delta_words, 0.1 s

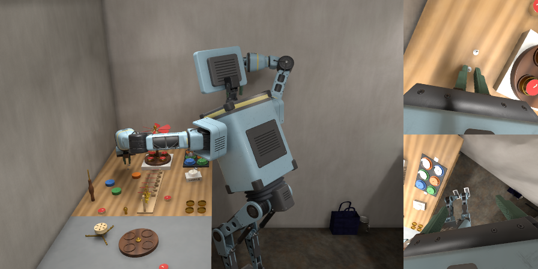R 197 592 2110, 0 100 0, 74 0 68, 110. L -487 928 1858, -8 93 35, 97 0 22, 16. Base. Camera 1779, -1 38 93, 100 3 0

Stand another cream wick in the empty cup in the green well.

R right 0 L down 11 near 1 B500500500
